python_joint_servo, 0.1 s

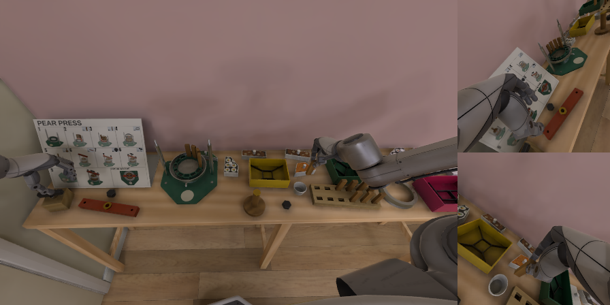R joints 61 93 -113 123 -3 -42 119, 506 -453 1015, 7 -2 -100, 97 -23 7, 0, tips 17 38 134, 18 59 136, 7 48 68, -11 47 60. L joints 53 83 -73 107 94 -31 -13, 606 400 1057, 0 0 -100, -72 70 0, 48, tips 13 -18 134, 24 -83 136, 6 -83 135, -11 -84 131. Torso joints 900. Base. Head -15 48. Camera 131 -21 1597, 64 -17 -75, -26 -97 0
right.servo_j([1.064, 1.621, -1.977, 2.144, -0.059, -0.730, 2.081])
right.gripper.move(0.000)
right.move_thumb(0.017, 0.038, 0.134)
right.move_index(0.018, 0.059, 0.136)
right.move_middle(0.007, 0.048, 0.068)
right.move_ring(-0.011, 0.047, 0.060)
left.servo_j([0.927, 1.457, -1.266, 1.875, 1.638, -0.545, -0.232])
left.gripper.move(0.048)
left.move_thumb(0.013, -0.018, 0.134)
left.move_index(0.024, -0.083, 0.136)
left.move_middle(0.006, -0.083, 0.135)
left.move_ring(-0.011, -0.084, 0.131)
torso.move(0.900)
base.move(0.000, 0.000, 0.000)
head.move(-0.263, 0.839)

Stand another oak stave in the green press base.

right.servo_j([1.159, 1.543, -1.958, 2.156, 0.093, -0.780, 1.967])
right.move_thumb(0.020, 0.072, 0.118)
right.move_index(0.024, 0.025, 0.117)
right.move_ring(-0.011, 0.046, 0.061)
head.move(-0.260, 0.838)
